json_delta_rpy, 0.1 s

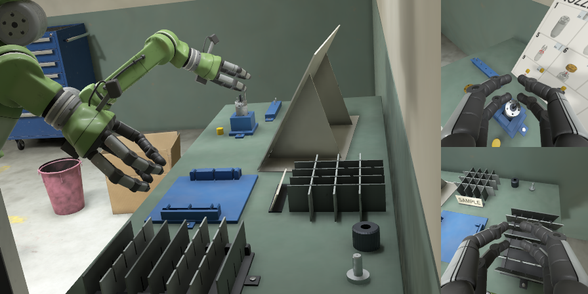R 599 -304 167, 69 16 -71, 23 -97 0, 17, tips 18 -16 146, 18 17 146, -18 17 146, -18 -17 146. L 589 424 141, 71 47 -53, 63 -76 16, 9, tips 18 12 146, 18 -13 147, -18 -12 146, -18 13 146. Base. Camera 947 -1048 469, -28 91 -32, 96 25 -12

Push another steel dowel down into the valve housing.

{"left": {"position": {"x": -0.2, "y": 0.3, "z": -1.2}}}
